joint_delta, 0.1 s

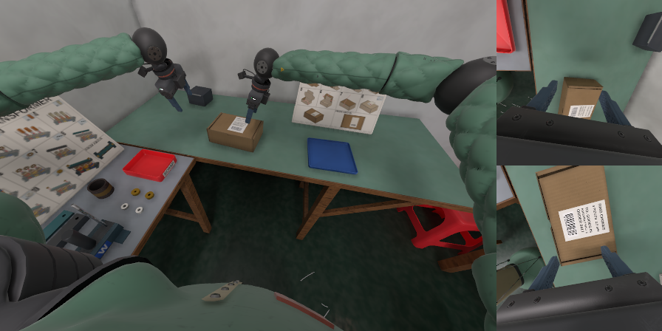R joints 96 19 -95 95 -83 72 -7, 765 148 158, 3 24 -97, 99 -12 0, 79. L joints 95 74 -86 119 83 -81 -51, 712 418 220, 34 -4 -94, 93 -11 34, 79. Torso joints 588. Base. Camera 139 22 546, 65 14 -75, 22 -98 0

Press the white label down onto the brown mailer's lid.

R519533500521519541487500 L500500500499500501499500 B500500500
